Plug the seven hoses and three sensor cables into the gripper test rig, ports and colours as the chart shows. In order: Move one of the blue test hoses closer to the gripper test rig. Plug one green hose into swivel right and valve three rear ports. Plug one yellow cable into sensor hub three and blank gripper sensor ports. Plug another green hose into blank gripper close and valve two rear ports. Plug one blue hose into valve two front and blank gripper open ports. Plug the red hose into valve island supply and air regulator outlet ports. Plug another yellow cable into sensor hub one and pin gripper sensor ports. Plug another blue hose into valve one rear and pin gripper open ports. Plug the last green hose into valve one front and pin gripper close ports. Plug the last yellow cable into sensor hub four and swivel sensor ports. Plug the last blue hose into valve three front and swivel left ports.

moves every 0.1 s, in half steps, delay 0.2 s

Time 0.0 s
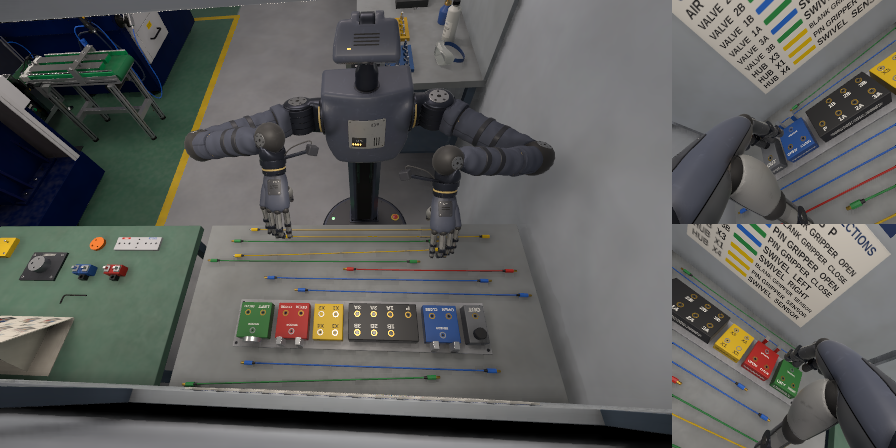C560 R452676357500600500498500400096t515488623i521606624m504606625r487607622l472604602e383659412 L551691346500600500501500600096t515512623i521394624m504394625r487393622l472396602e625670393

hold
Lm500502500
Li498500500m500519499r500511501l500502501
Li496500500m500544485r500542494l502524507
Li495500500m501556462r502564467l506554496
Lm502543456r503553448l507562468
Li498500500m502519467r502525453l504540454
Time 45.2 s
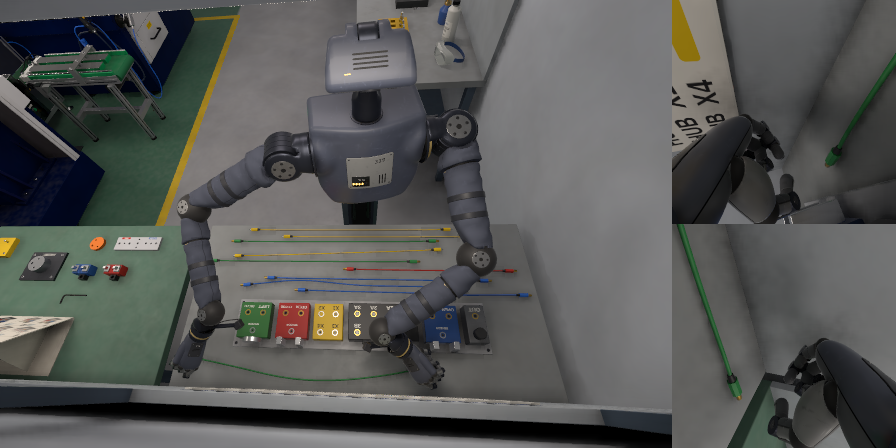C560 R361744271427568497503500400009t517530606i518564607m506543574r490540566l479539560e377680369 L552744266575564515480500598009t517470607i518435608m506457574r490460566l478461560e574683324

R501532502500532500500 L496542501500504500500
R501532504500532500500 L496538501500504500500
R501532504500530500500e534534468 L497532503500504500500
R503532503501522502500 L501526502
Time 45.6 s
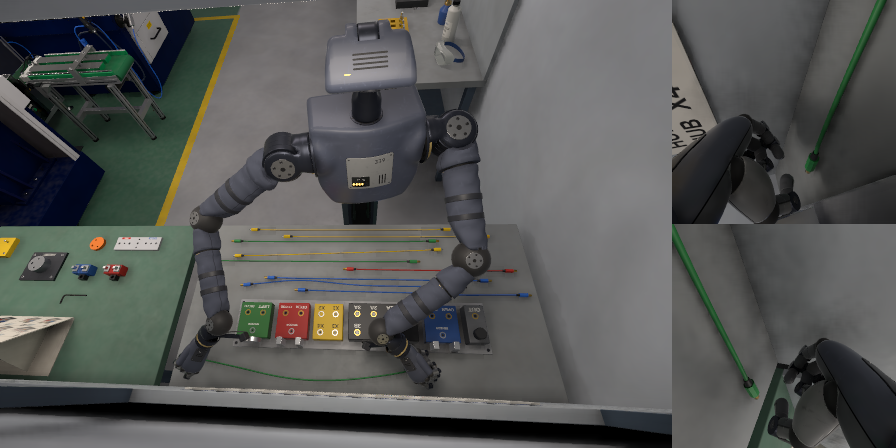C560 R360750272428568512484500401009t517530606i518564607m506543574r490540566l479539560e384691364 L552752266575564513483500599009t517470607i518435608m506457574r490460566l478461560e572686326

R503530501501514502500 L500524500500502500500
R500524500 L500518500
R500516500 L500510500
R501508502
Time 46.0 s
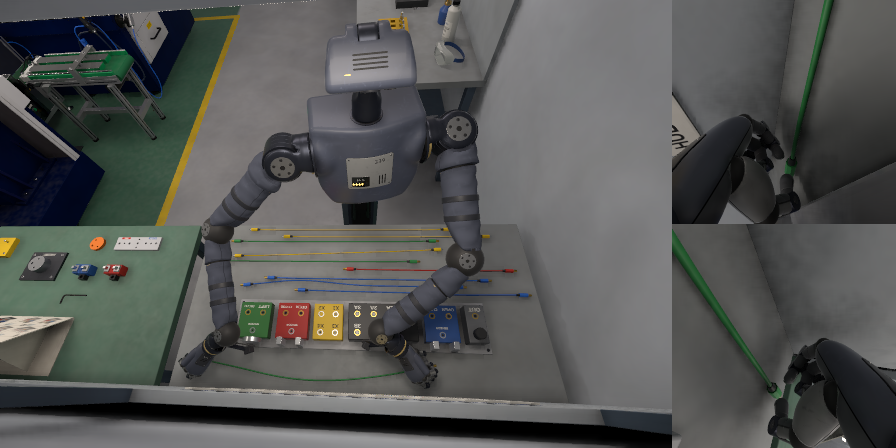C560 R361758273431568526465500406009t517530606i518564607m506543574r490540566l479539560e391697359 L551759266576564512485500599009t517470607i518435608m506457574r490460566l478461560e569689327

L501502502
hold
Rt500504500i500496500 Lt500496500i500504500
R500500500t500505500 Lt500495500i500505500
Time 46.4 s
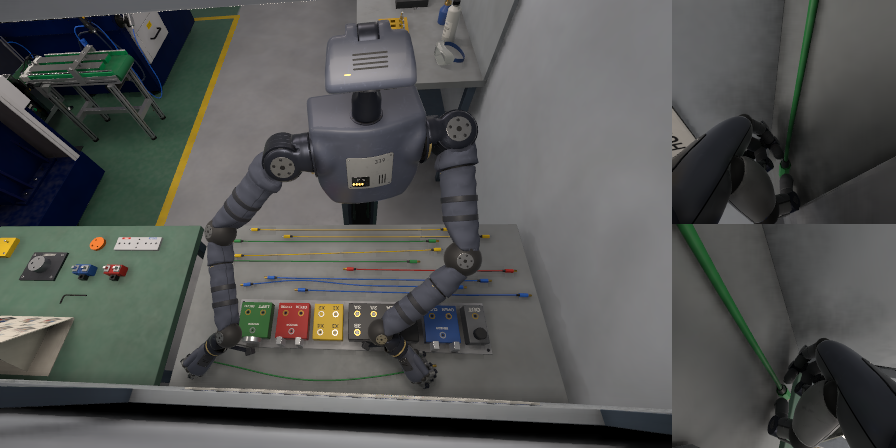C560 R361761274431568527464500407009t517530606i518564607m506543574r490540566l479539560e392698358 L551761266576564511486500599009t517470606i518435608m506457574r490460566l478461560e569690327

Ri500495500
Ri500495500 Li501505500
Li501505500
Rt501504497i501494496m500500499r500500499l500500499 Lt500503500i500501500
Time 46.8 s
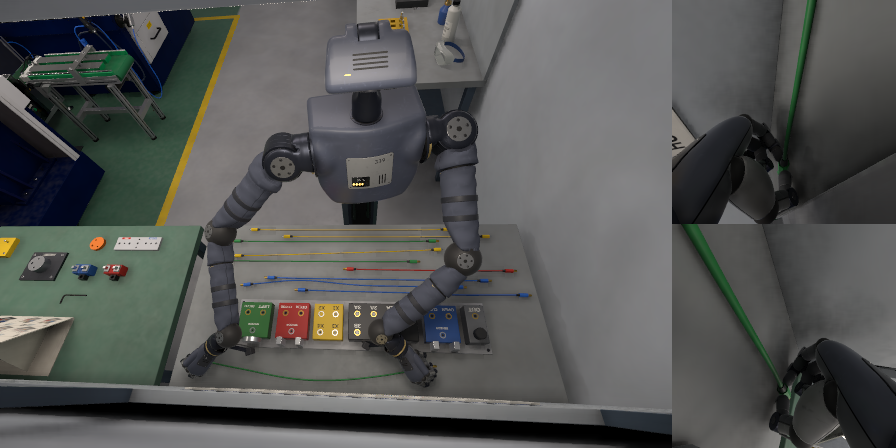C560 R361761274431568527464500407004t517533606i518561608m506543574r490540566l479539560e392698358 L551761266576564511485500599003t517466606i518439608m506457574r490460566l478461560e569690328

Rt502511493i503488492m500500497r500500497l500500497 Lt501495496i501506496m500500498r500500498l500500499
Rt503517489i504483488l501500497 Lt502487492i502512492m500500497r500500497l501500497
Rt502516491i503484489m500500497r500500497 L500500500t503482489i504516489m500500497
Rt501518490i502482488m500500497r500500497l501501497 L500500500t502487493i503512493m500500497r500500497
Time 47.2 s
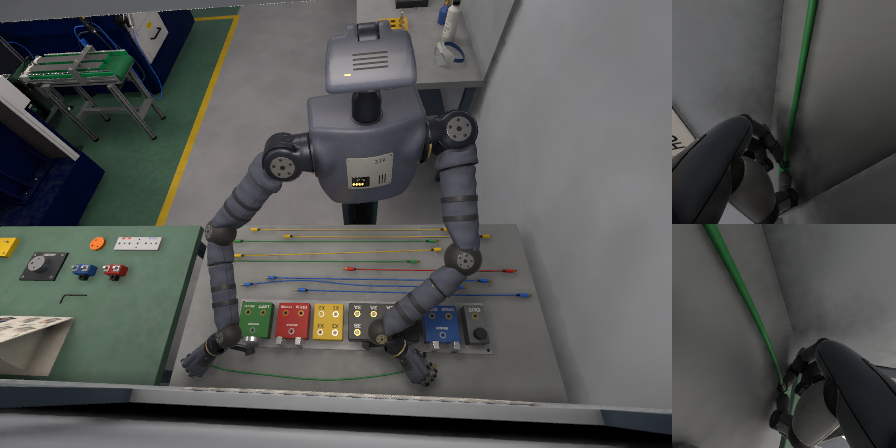C560 R361761274431568527464500407001t518535605i520558607m506543572r490540564l479539558e392698358 L551761266576564511486500599002t517466606i518442607m506457573r490460566l478461559e569690328

R500502500m500500497 L500502500t501490495i502510495m500500497r500500497l501500497
Rm500500497r500500497 Lt500492496i500508496m500500497
Rm500500497r500500497l500500498 Lt501490495i497510495m500500497r500500497
Lt502488494i501512494m500500497r500500497l500500498
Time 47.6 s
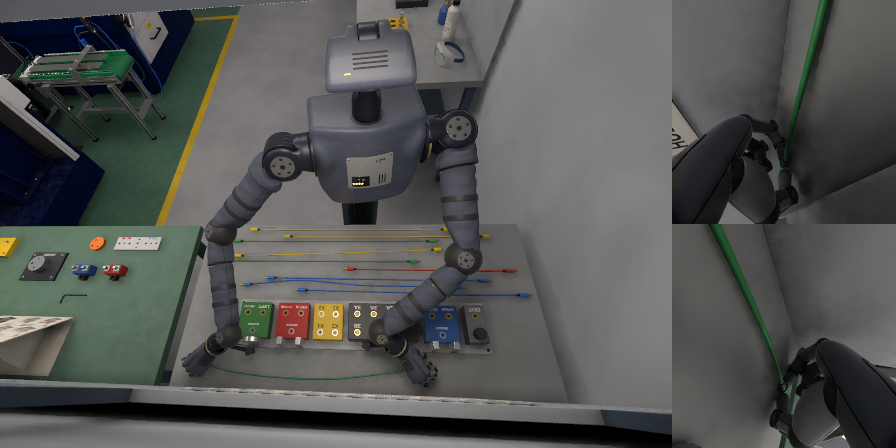C560 R361761274431568526464500407001t518535606i519559608m506543569r490540561l479540555e392698358 L551760266576564511485501599001t518465605i522442607m507457569r490460562l479461556e569690327

Rm500500497r500501497l500500498 Lt502490495i502510495m500500497l500500498
R500498500 L500500500t502487493i502513493m500500497r500499497l500500498
R500480500 L498482501t502485492i501514491m500500497l500499498
R500456500499502498500i503481487m500501498r499501499l500501499 L498456501501500502500t502483491i502516490m500499498e521474487
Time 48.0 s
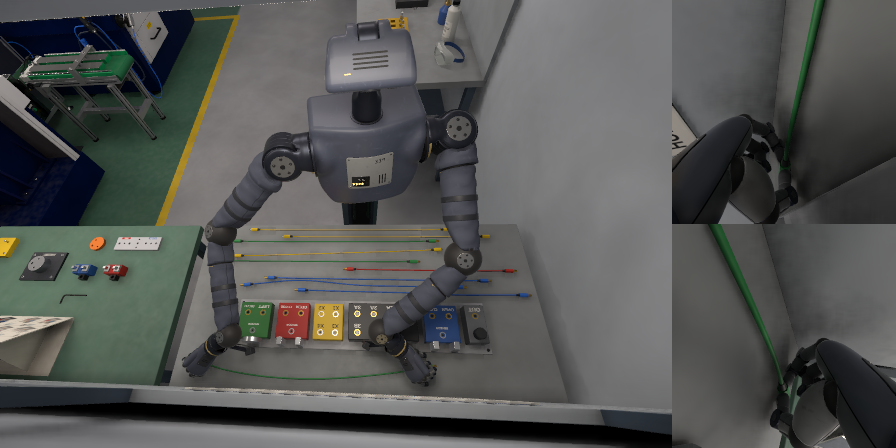C560 R361761274431568526464500407001t518535606i519559608m506543566r491540558l479540553e392699358 L552760266576564511485501599001t518465606i521442608m507457566r490460559l479460553e569690327

R506434505493504492500 L493436504495496510500t502484491i501515490r500499499e533464485
R511424509486506483500 L487426511489492518500t502488493i502511493m500499498r499499499l500499499
R512422513482508476500i503481487m500501499r500501499l500501499 L481422512485490526500t502491495i502509495m500499498
R512424513481510473500 L477422514484488530500t502488494i502511494m500499499r499499499l500499499
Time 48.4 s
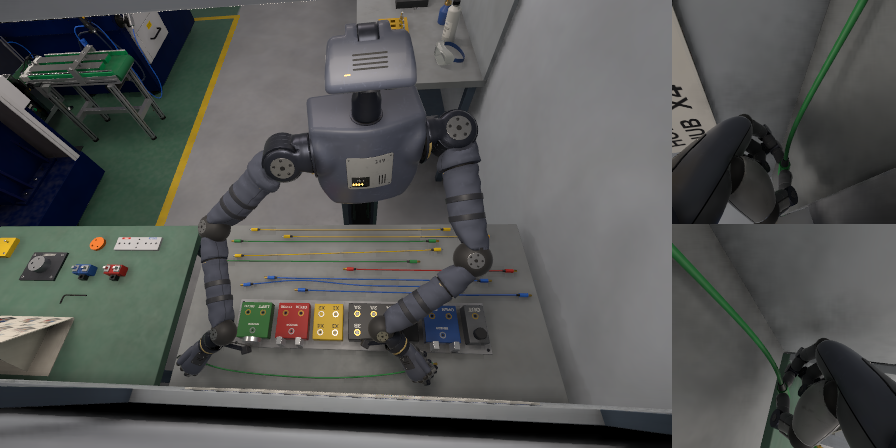C560 R362753274434570526463499407001t518535606i519558608m506544563r490541557l479541552e389695360 L550753267574567511484501599001t518466606i518442608m507456563r490459557l479460552e573686326

R514424512480510471500 L477426514484486530500t502486492i503512492r500498499
R514426512480510471500 L477426514484488530500t501484491i503514491e531478499
R515426514478510471500e466440532 L477426514484488530500t502483490i504516490e529480499
R516426516478510471500 L478428516485488532500t502481488i504517488e523486501
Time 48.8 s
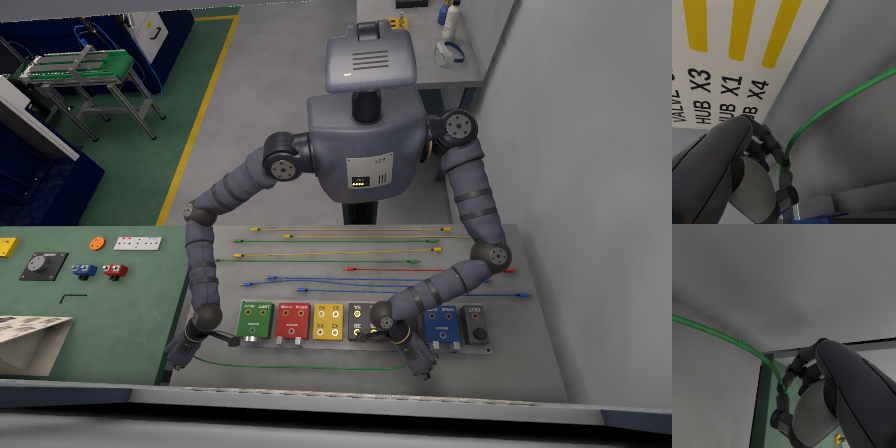C560 R366734276453587517455493411002t518535606i519558608m506545563r490542556l478542551e380685367 L544734270554584507474509596002t518466606i518442608m507455562r490457556l478458551e583681325

R516430516480510471500 L476432516485488532500e522492503
R517434514480510471500 L476434518484486530500e516494503
R519444515480508471500e496500541 L474444519484486530500
R518454517480508471500 L474454519483488531500t502483490i504516489
